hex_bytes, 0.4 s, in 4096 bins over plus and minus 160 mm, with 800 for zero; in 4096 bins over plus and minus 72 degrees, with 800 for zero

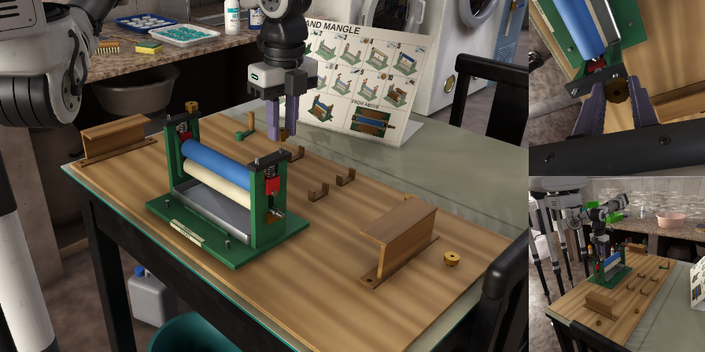R 29 368 812, -1 100 0, 82 1 57, 26. Base. Camera 609, 0 49 87, 100 0 0

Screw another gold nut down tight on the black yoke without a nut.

8017FD8398037FB801FF9800800800
